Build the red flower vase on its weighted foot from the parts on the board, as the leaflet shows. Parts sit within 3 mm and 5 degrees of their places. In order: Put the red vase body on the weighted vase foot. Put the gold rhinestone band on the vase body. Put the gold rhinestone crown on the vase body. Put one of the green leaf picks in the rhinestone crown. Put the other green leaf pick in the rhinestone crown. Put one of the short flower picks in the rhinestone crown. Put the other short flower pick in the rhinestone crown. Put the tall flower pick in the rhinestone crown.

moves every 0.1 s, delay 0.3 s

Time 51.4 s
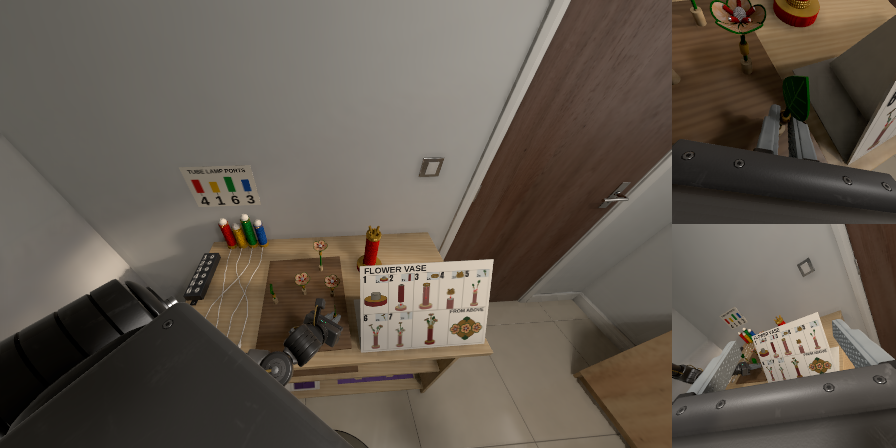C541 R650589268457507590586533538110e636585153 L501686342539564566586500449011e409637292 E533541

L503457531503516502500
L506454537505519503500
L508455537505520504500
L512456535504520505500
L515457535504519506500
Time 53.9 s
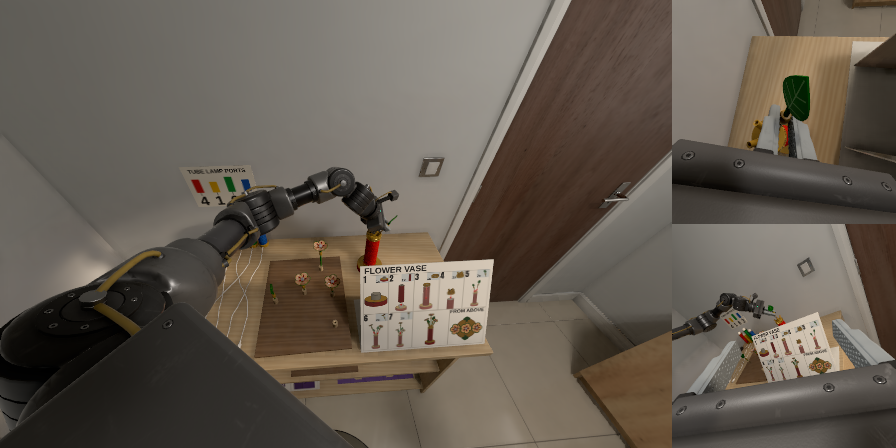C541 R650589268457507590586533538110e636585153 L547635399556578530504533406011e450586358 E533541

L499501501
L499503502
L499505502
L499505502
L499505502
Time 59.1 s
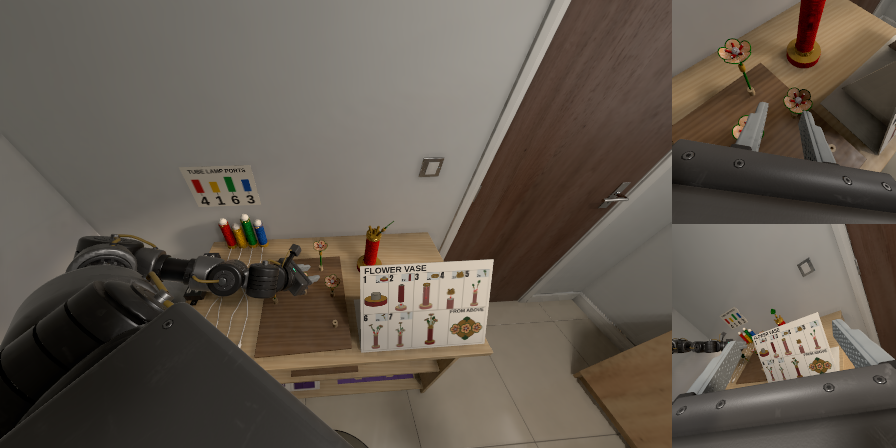C541 R650589268457507590586533538110e636585153 L479654361546566559569515429038e381592323 E533541

L449537480499479496500
L450539486500479496500
L453540491500480496500
L462537500500483496500
L473533507500487497500
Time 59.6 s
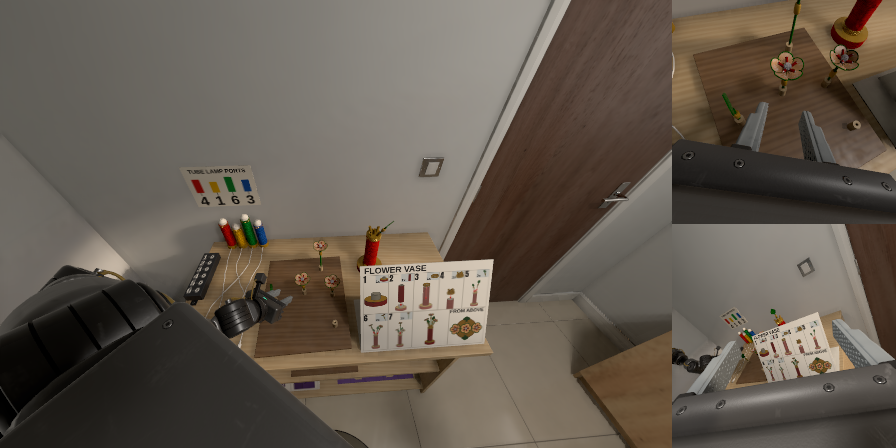C541 R650589268457507590586533538110e636585153 L456669350531566568589505454038e374599307 E533541

L487523512
L496515512500497500500
L500506508
L501502503
L500500500500500500500
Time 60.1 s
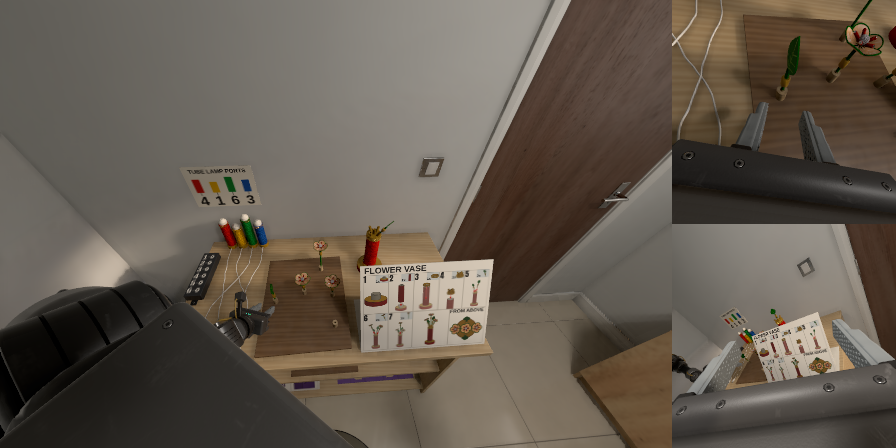C541 R650589268457507590586533538110e636585153 L440685350518565574597500477038e375605299 E533541

hold
hold
L501502504
L503504510
L505506518
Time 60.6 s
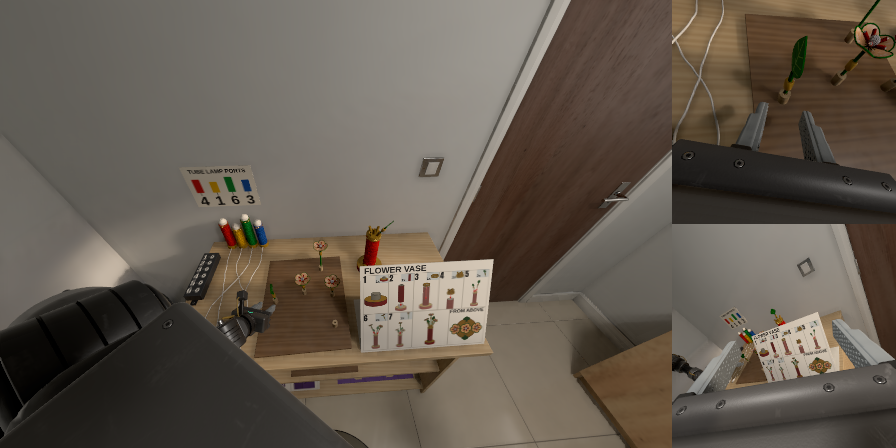C541 R650589268457507590586533538110e636585153 L440686352517564575597500478038e375606300 E533541

L506507523500500500485
L505508525
L505506523
L504504518
L503502512
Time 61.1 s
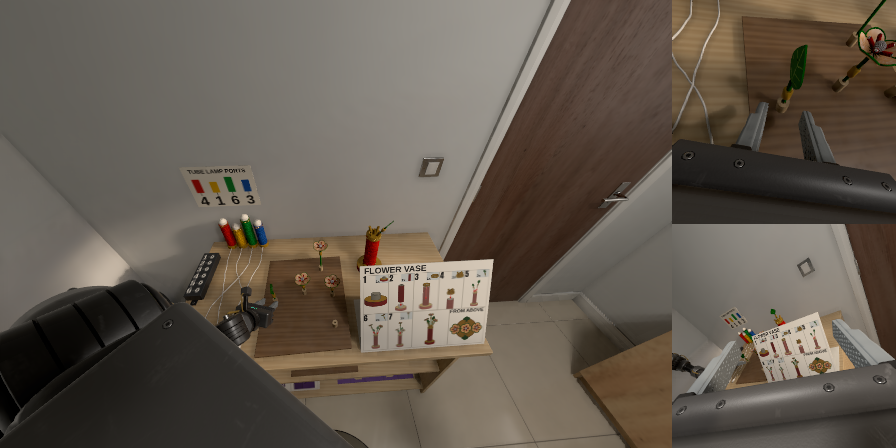C541 R650589268457507590586533538110e636585153 L441688356517564575597500478038e377607302 E533541

hold
L500500502
hold
L500500500500500500476
hold
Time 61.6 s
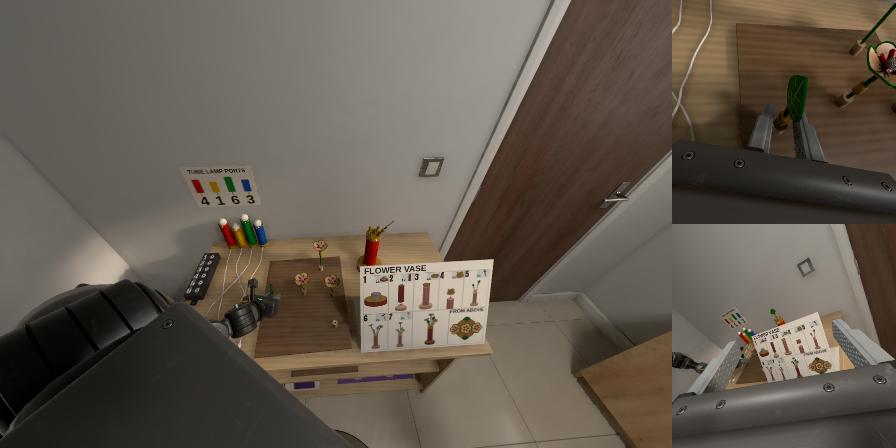C541 R650589268457507590586533538110e636585153 L443690365517564575597500478023e379608305 E533541

hold
hold
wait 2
L500496500
L500492500
L500488500
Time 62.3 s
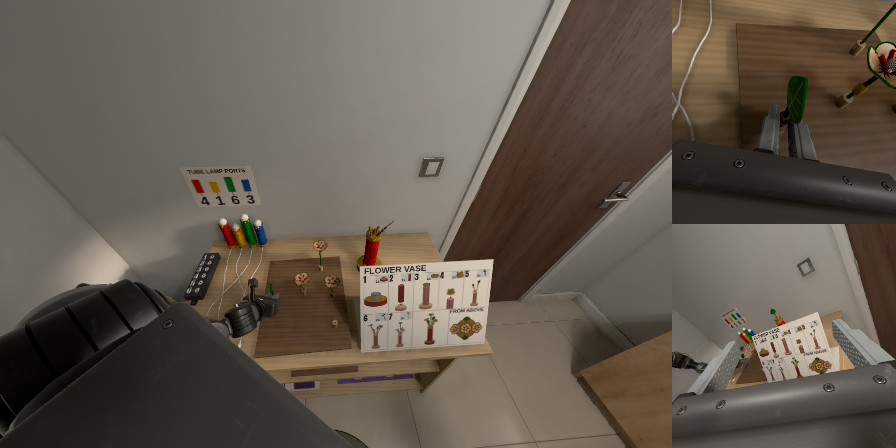C541 R650589268457507590586533538110e636585153 L443690365517564575597500478011e379608306 E533541

L500487500
L500485500
L501483500
L506473501500502499500
L513462502500504498500
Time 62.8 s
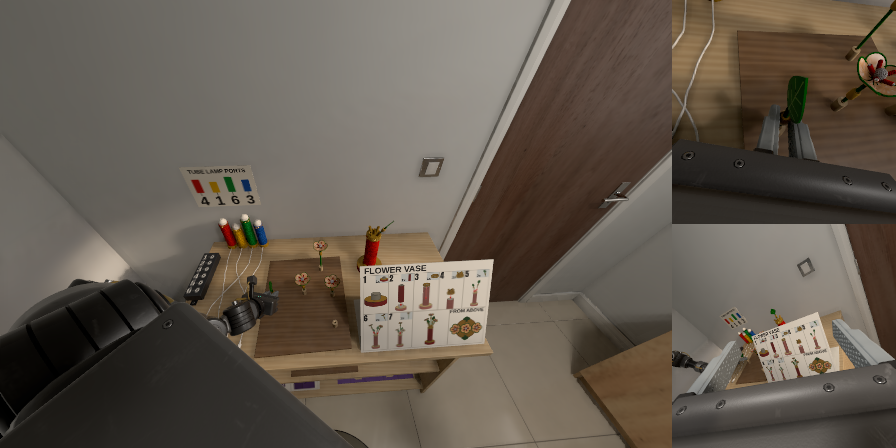C541 R650589268457507590586533538110e636585153 L443687365517564575597500478011e378605306 E533541

L525454505500508497500
L535452508500511496500
L543453513500514494500
L547457516499515493500
L550463520498516493500
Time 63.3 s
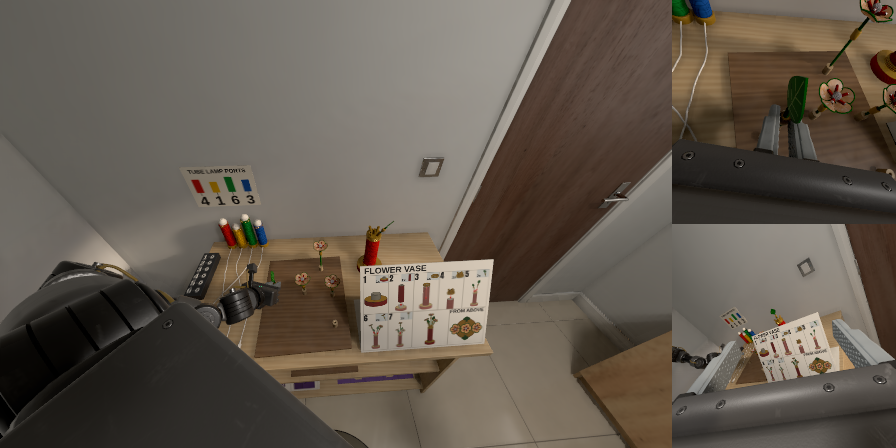C541 R650589268457507590586533538110e636585153 L447673366522564574596498473011e375597311 E533541

L552468523497517493500
L552474526496518493500
L552477529495519492500
L553479531495519492500
L552480532495519492500
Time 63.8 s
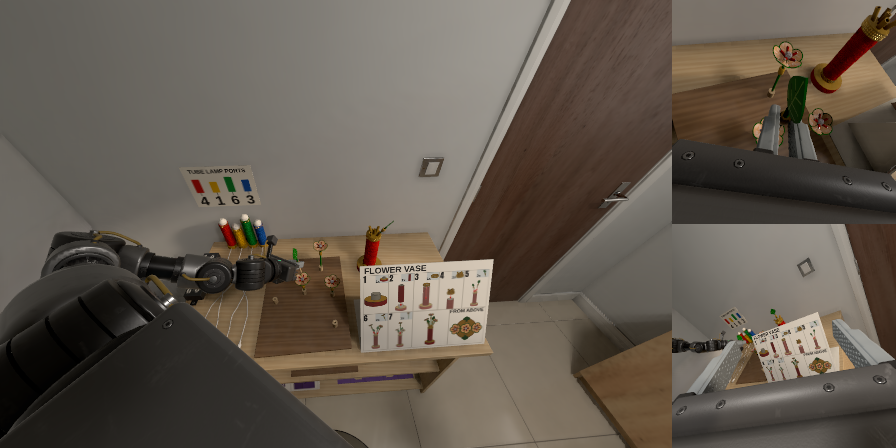C541 R650589268457507590586533538110e636585153 L472652375547561564585488449011e377586322 E533541

L552480532495520492500
L550478533495520492500
L548475533495519492500
L544473531496518492500
L537473526496516493500
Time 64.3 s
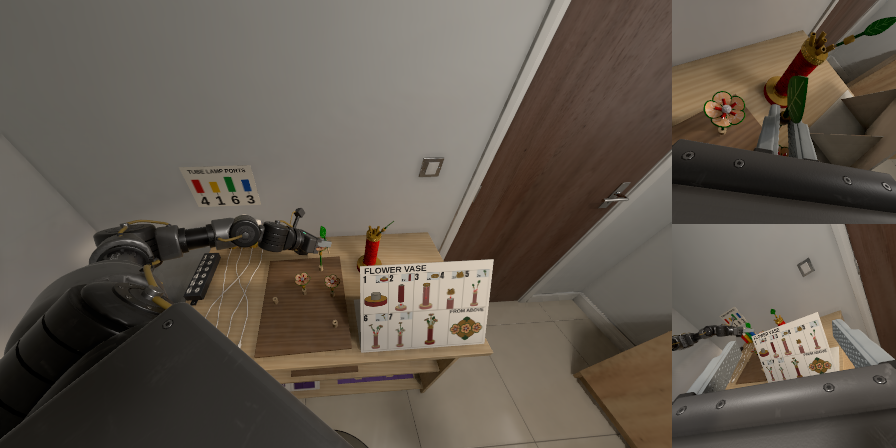C541 R650589268457507590586533538110e636585153 L496643389571558541563474427011e389591333 E533541

L529475521497514495500
L520480515498510497500
L513486510499506498500
L506493505499503499500
hold
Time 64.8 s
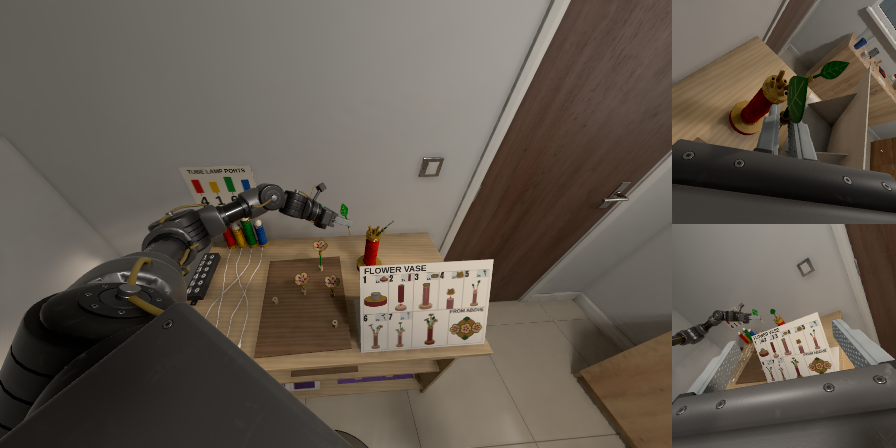C541 R650589268457507590586533538110e636585153 L513632401584551518540463416011e409592346 E533541

hold
hold
L505501505
L512501512
L523501523
L531502531
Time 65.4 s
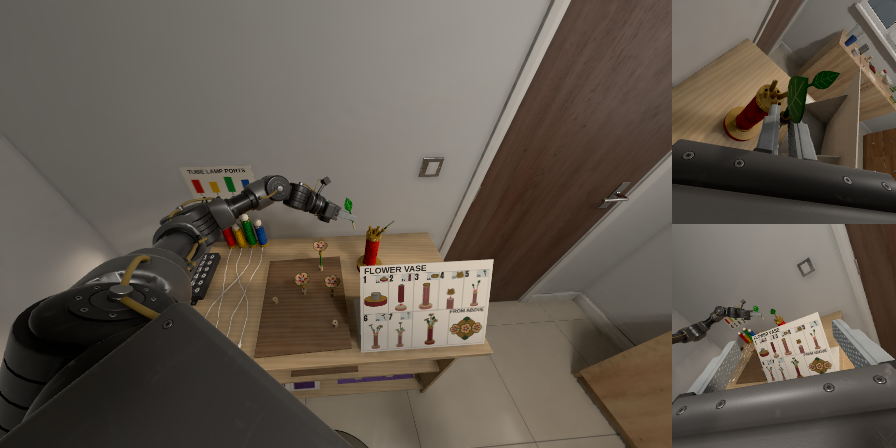C541 R650589268457507590586533538110e636585153 L517628404586550512534461414011e415590349 E533541

L533506530
L529512522
L518514510
L509513501
L502508498
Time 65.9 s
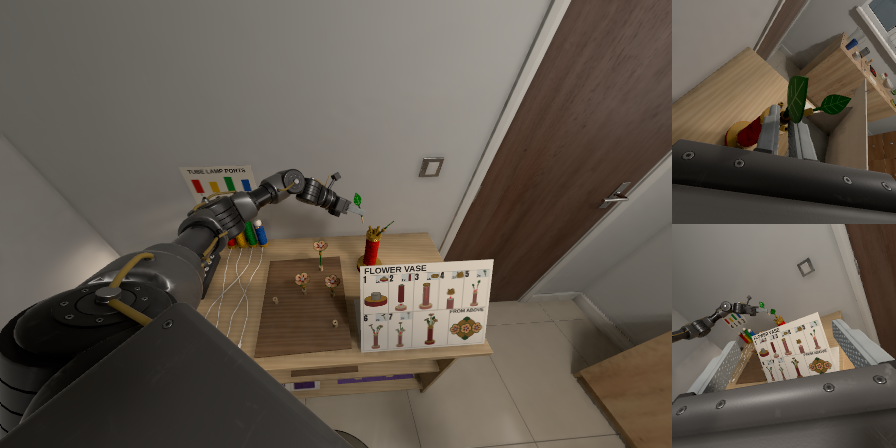C541 R650589268457507590586533538110e636585153 L527629414586550511534461414011e431588355 E533541

hold
hold
hold
hold
hold
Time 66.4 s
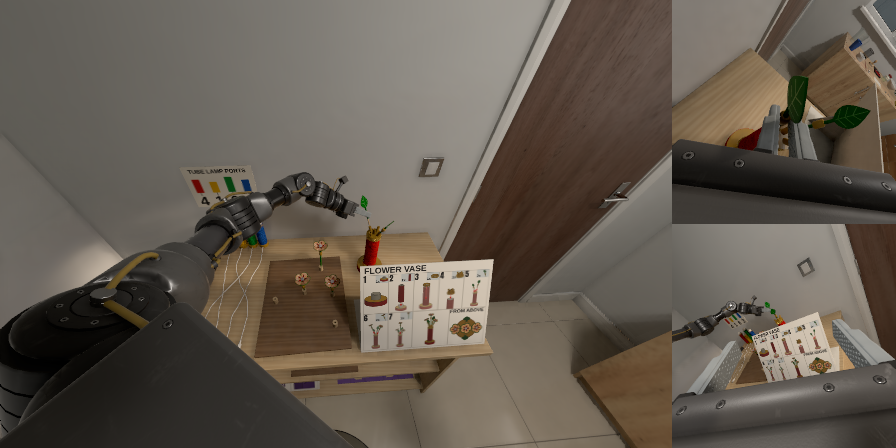C541 R650589268457507590586533538110e636585153 L532634416586550512534461414011e438589356 E533541

hold
L500502499
L501504499
L502505498
L502505498
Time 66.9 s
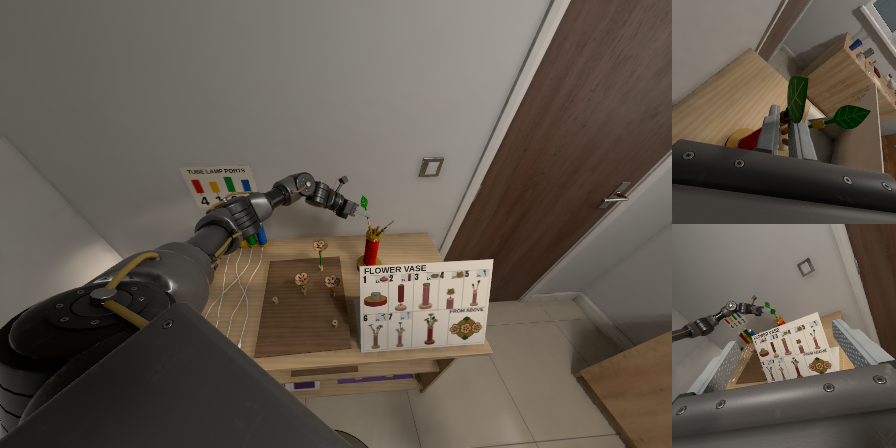C541 R650589268457507590586533538110e636585153 L532634416586550512534461414011e438589356 E533541

L501505498
L501505498
L501505498
L502506498
L502506498
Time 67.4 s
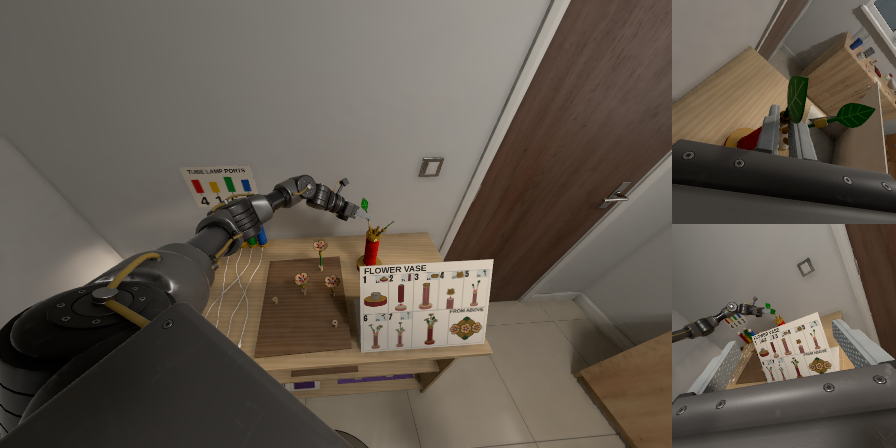C541 R650589268457507590586533538110e636585153 L533636415586550512534461414011e438591356 E533541

L502506498
L501505498
L501504499
L500502500
L500501500
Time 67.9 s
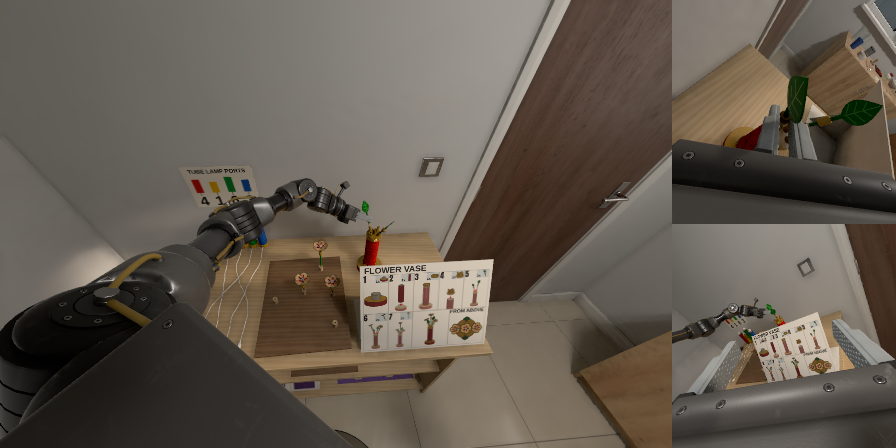C541 R650589268457507590586533538110e636585153 L534639414586550512534461414011e439592355 E533541

hold
hold
L500499500500500500512
hold
hold
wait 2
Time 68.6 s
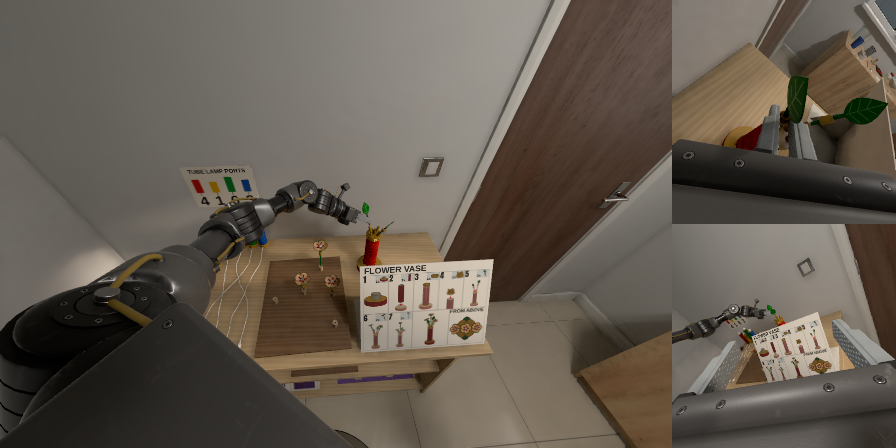C541 R650589268457507590586533538110e636585153 L534640414586550512534461414011e439593355 E533541

hold
L496498499
L491495499
L483491498500500500515
L478487497
L476487496
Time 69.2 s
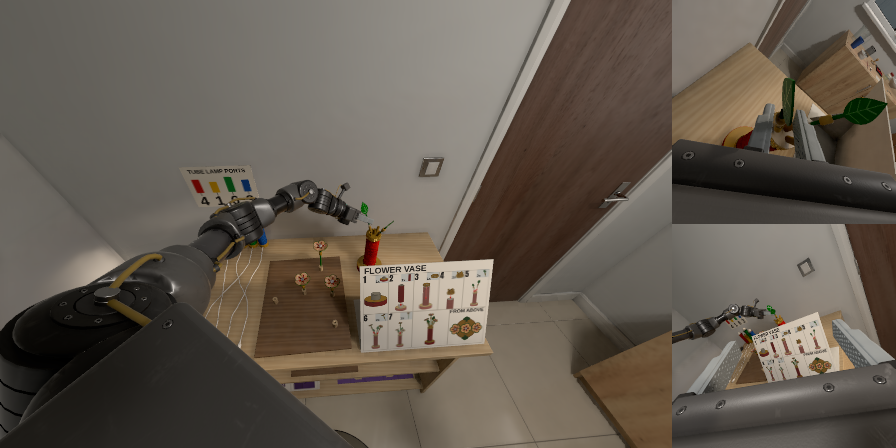C541 R650589268457507590586533538110e636585153 L534640414586550512534461414023e439593355 E533541

L481489497
L488493498
hold
hold
hold
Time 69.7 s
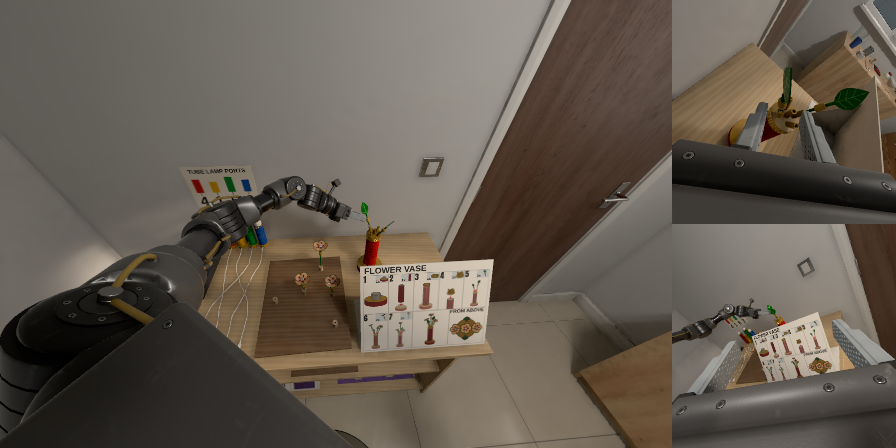C541 R650589268457507590586533538110e636585153 L525635413586550512535461414038e429591354 E533541

hold
L493499497
L484499493501498500500
L471503485502493502500
L461508475503488503500
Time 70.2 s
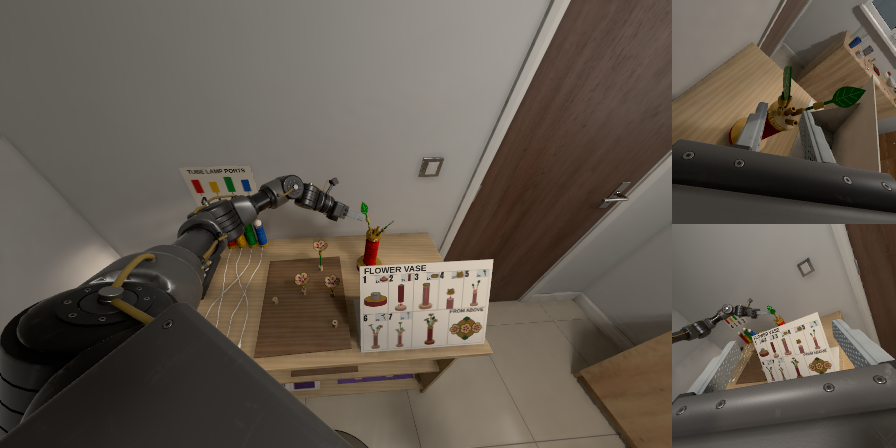C541 R650589268457507590586533538110e636585153 L524634413586550512534461414038e428591354 E533541

L455513467503485504500
L455516461503483505500
L458518458503483505500
L461521456503483506500
L463523456503484506500
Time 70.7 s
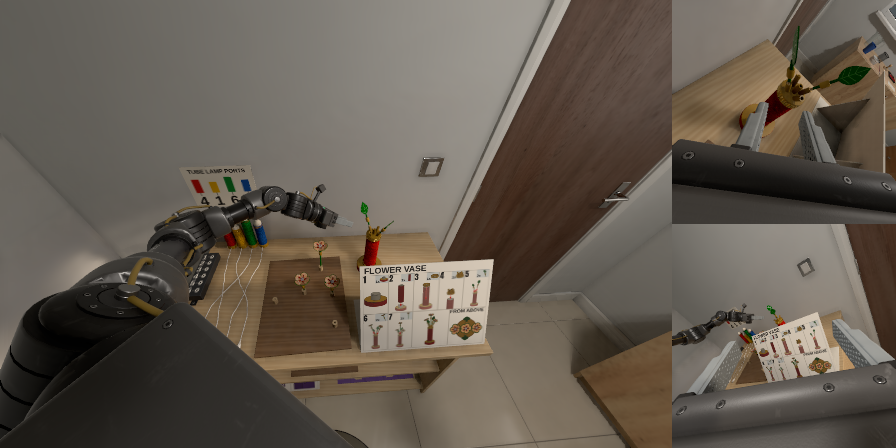C541 R650589268457507590586533538110e636585153 L510637405581553524547466419038e408594345 E533541

L464525455503485506500
L464526454502485506500
L466528455502485506500
L467531455502484507500
L468534457503484507500
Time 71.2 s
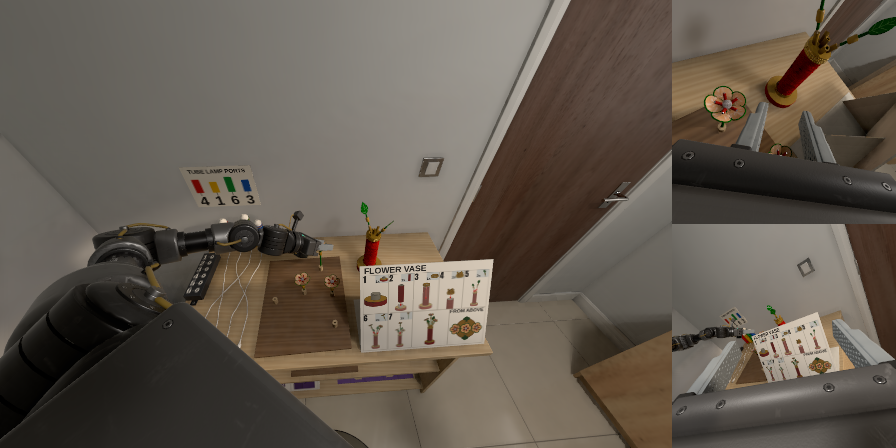C541 R650589268457507590586533538110e636585153 L491646385566558547570475433038e387592330 E533541

L469538460503484508500
L469543464503483509500
L472547473503482509500e516564445
L475551483503481509500e527565446
L484548498502484508500
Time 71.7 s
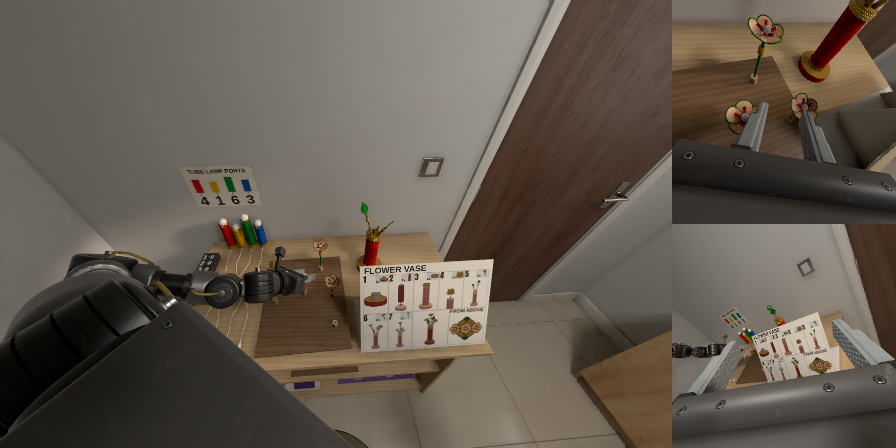C541 R650589268457507590586533538110e636585153 L476661364546562564586486452038e380599316 E533541

L493541510502488506500
L500527516
L502517514501497502500
L501507509
hold
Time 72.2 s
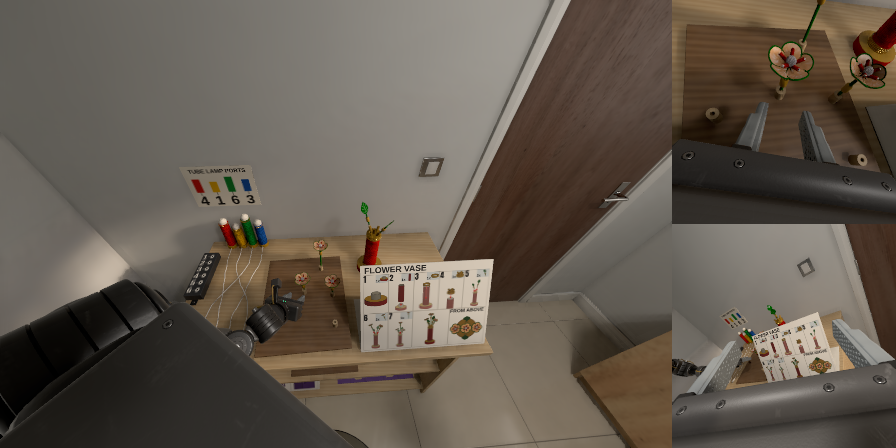C541 R650589268457507590586533538110e636585154 L466682358520564574597498475038e389623297 E533541

hold
hold
L501500500
L501501503
L502503507
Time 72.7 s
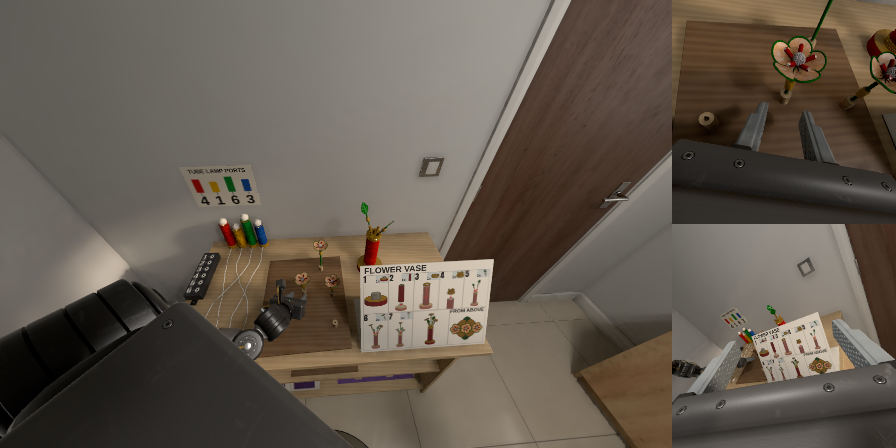C541 R650589268457507590586533538110e636585153 L466686362517564575598500478038e393626297 E533541

L503505514
L505507520
L506508524500500500485
L506506525
L505505520
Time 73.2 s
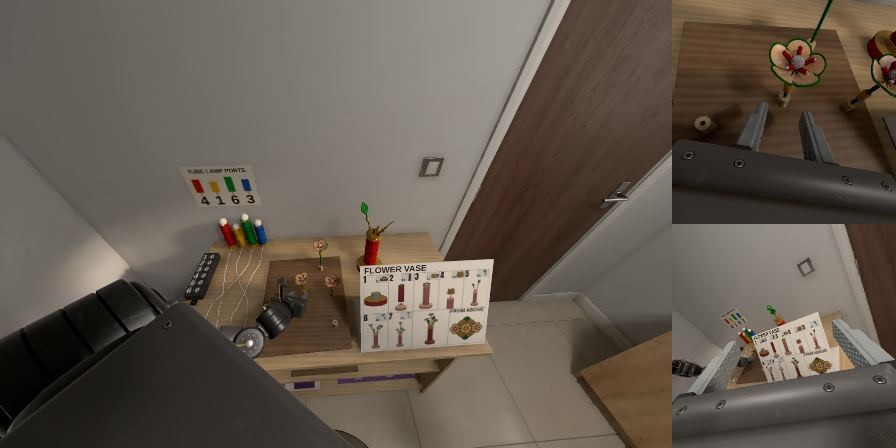C541 R650589268457507590586533538110e636585153 L467687363517564575598500478038e393626298 E533541

L503503515
L502501509
hold
hold
hold
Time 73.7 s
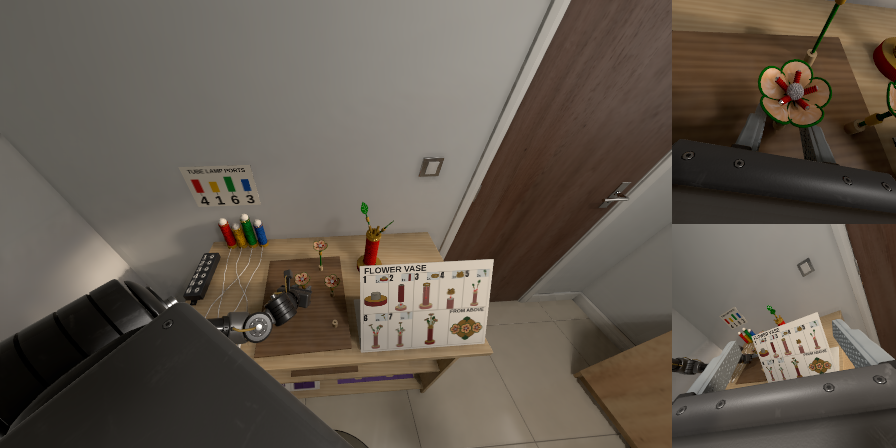C541 R650589268457507590586533538110e636585153 L470690374517564575598500478038e397626303 E533541

L500500500500500500476
hold
hold
hold
hold
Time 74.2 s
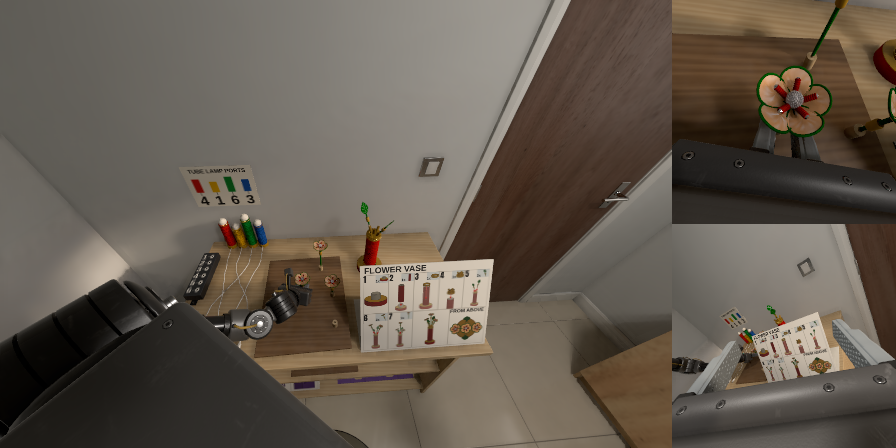C541 R650589268457507590586533538110e636585153 L470690375517564575598500478012e397626304 E533541

hold
L500496500
L500492500
L499489500
L500488500
L500486500
L501483500500501499500
L503474500499504499500
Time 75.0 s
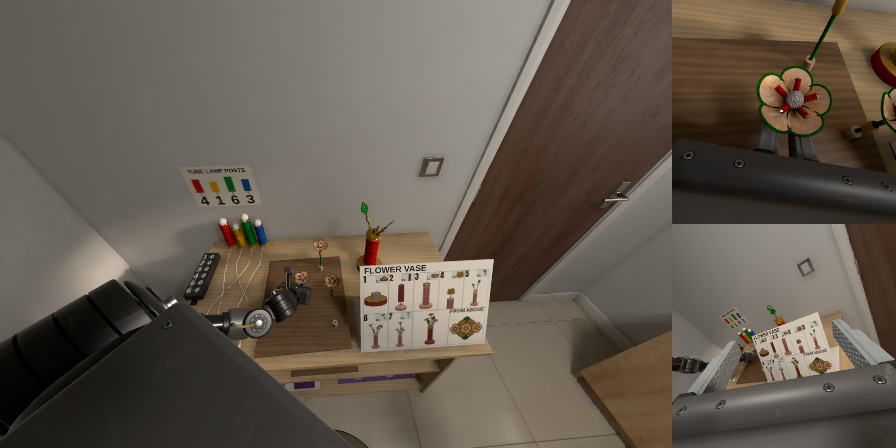C541 R650589268457507590586533538110e636585153 L470688375517564575598500478011e396625304 E533541

L508464502498507498500
L517454507497511497500
L526451511497514497500
L532451515497514497500
L536453517497513498500
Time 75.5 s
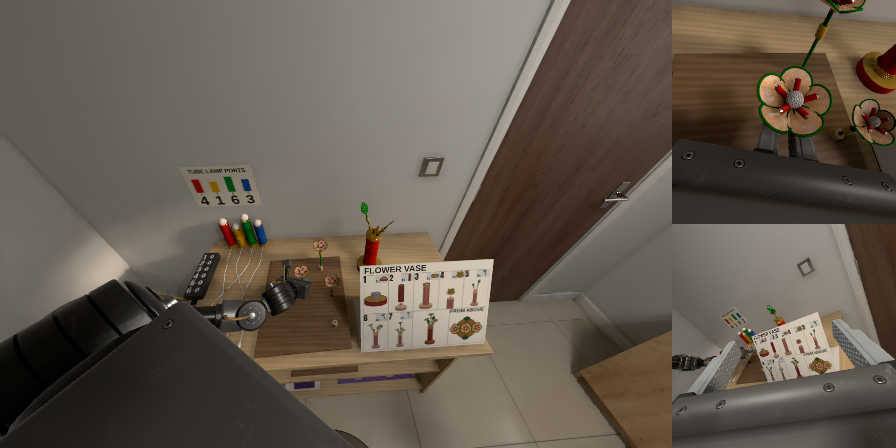C541 R650589268457507590586533538110e636585153 L471677375521565574597499474011e392620308 E533541

L539455520497512499500
L540457522497511500500
L541460523497510501500
L542462523497509502500
L545463524497508502500
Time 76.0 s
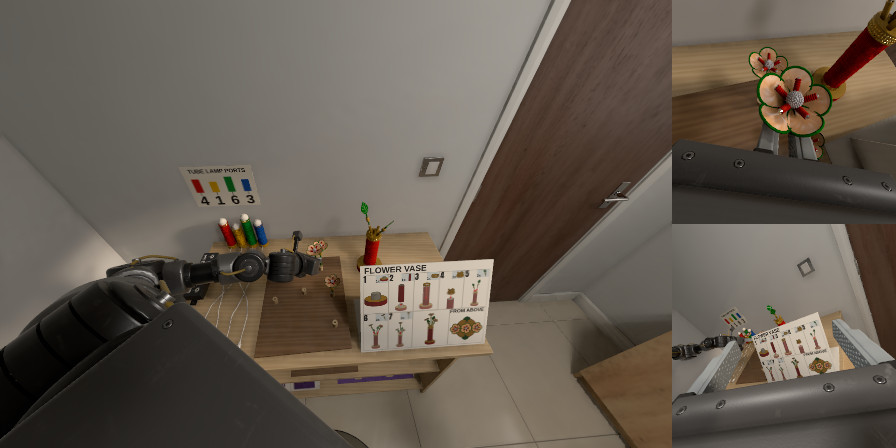C541 R650589268457507590586533538110e636585153 L484657381536566566590494457011e392607324 E533541

L545465524497508503500
L547467523497508503500
L547468523497507504500
L548471523496507504500
L549473523496507505500e560470527
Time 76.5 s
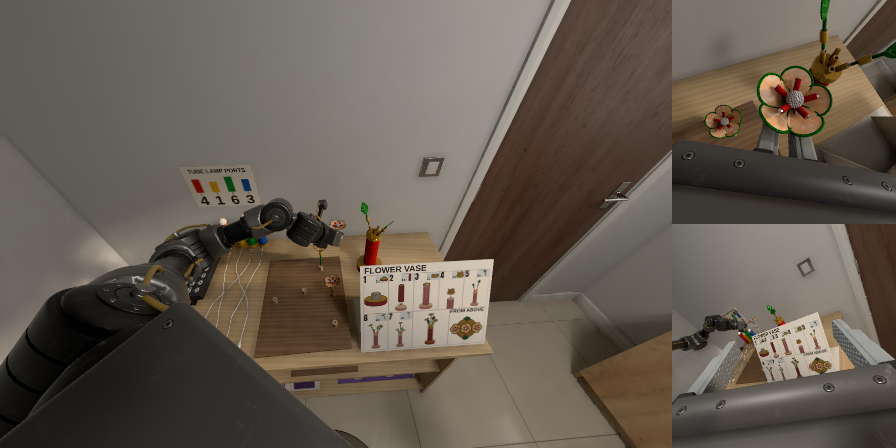C541 R650589268457507590586533538110e636585153 L506637393545569556582494443011e413603342 E533541

L550476521496507506500e559461525
L552479520496506507500e560453522
L553484518494506509500
L552490515493506510500
L545499507492505511500
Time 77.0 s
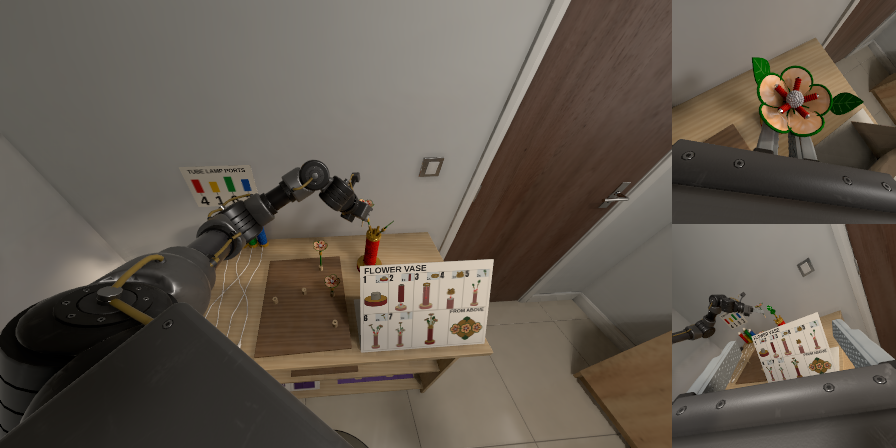C541 R650589268457507590586533538110e636585153 L526625403546575548576495435011e441591356 E533541

L536506502493504510500
L523509498495503508500
L513507498497502505500
L505504499
L501502499499500501500
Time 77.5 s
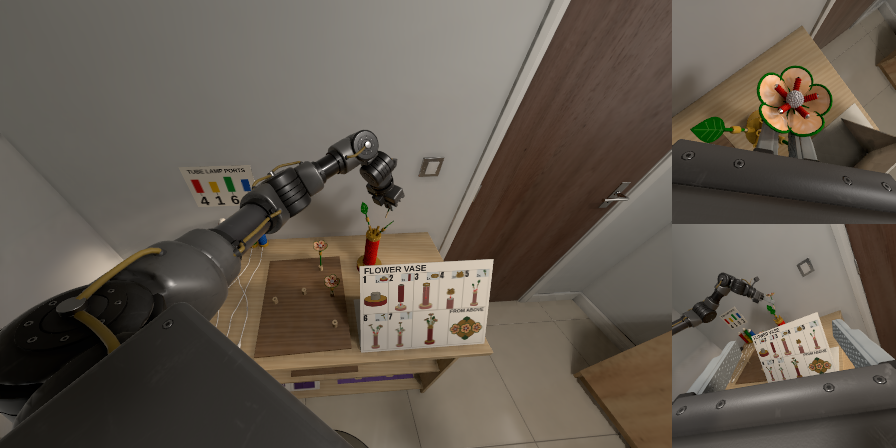C541 R650589268457507590586533538110e635585153 L551621409536587533569499428011e473571358 E533541

hold
hold
hold
hold
L497501507
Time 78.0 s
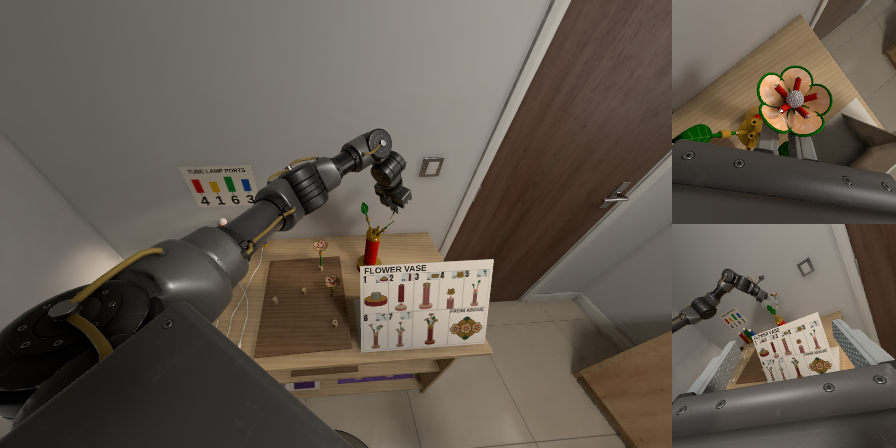C541 R650589268457507590586533538110e636585153 L555623409532590530568500426011e481568356 E533541

L493503515
L488508523
L485514525
L485521516
L487525505
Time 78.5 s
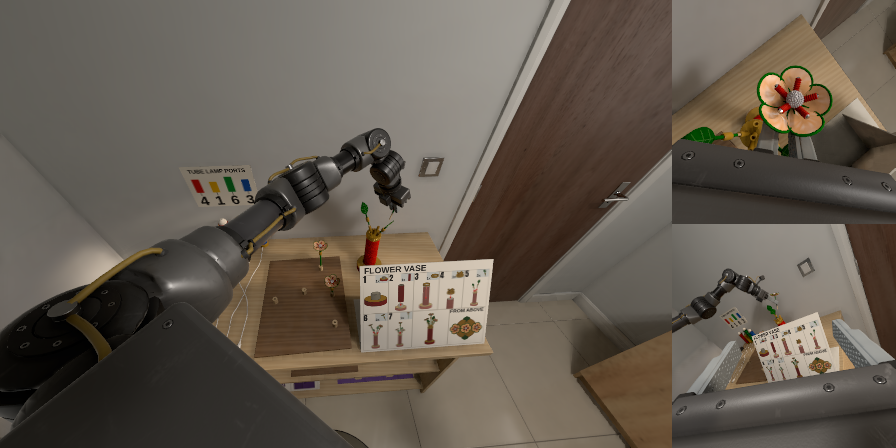C541 R650589268457507590586533538110e636585153 L554623411532590530568500426011e481567357 E533541

L491523496
L494517495
L497509497
hold
hold
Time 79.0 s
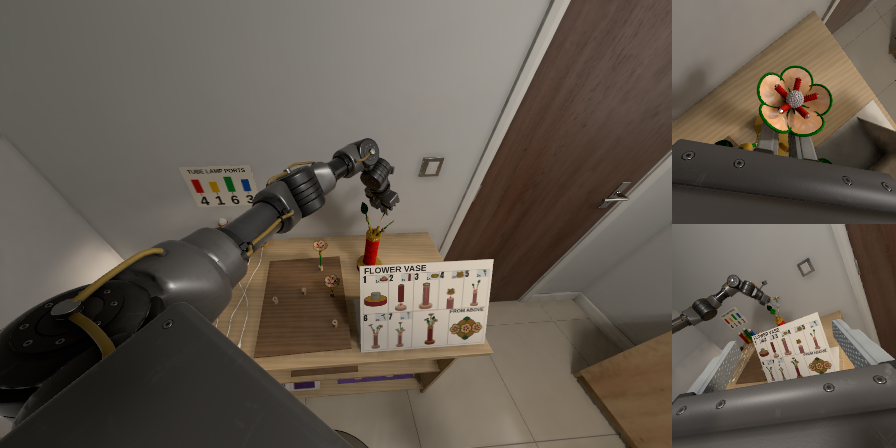C541 R650589268457507590586533538110e636585153 L548631417532590530568500426011e478571357 E533541

hold
hold
L499501500
L498502499
L498504498
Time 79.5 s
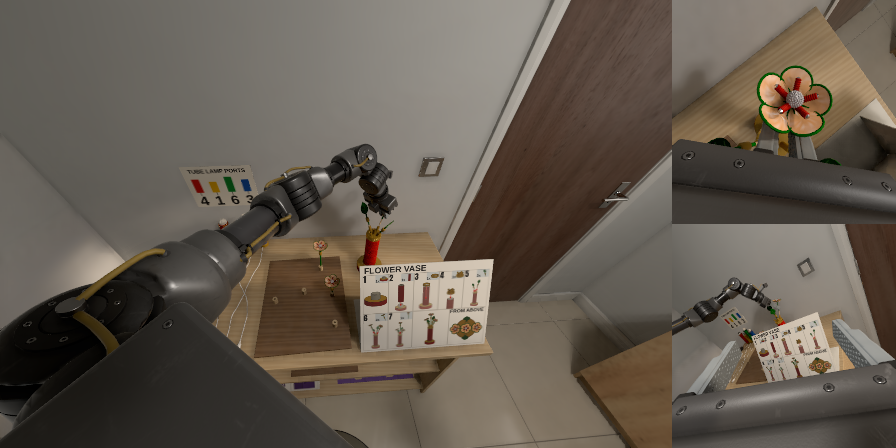C541 R650589268457507590586533538110e636585153 L547635416532590530568500426011e477573357 E533541

L498505498
L498506499
L498506499
L498505498
L498505498
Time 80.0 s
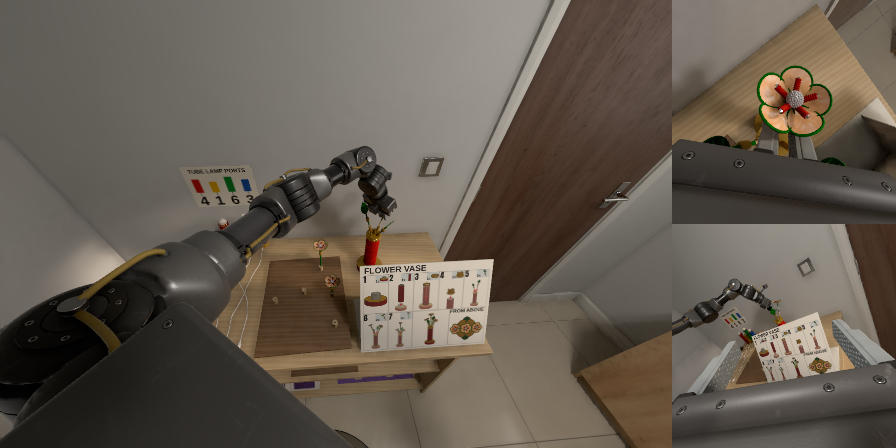C541 R650589268457507590586533538110e636585153 L547636415532590530568500427011e476574357 E533541

L498505498
L498506498
L498506498
L498505499
L499503499
